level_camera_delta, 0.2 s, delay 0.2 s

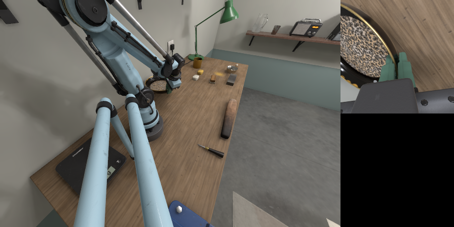R -10 391 565, -20 92 33, 47 38 -80, 9. Camera 468, 0 72 69, 100 0 0

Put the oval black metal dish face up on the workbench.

R555496416500530500492
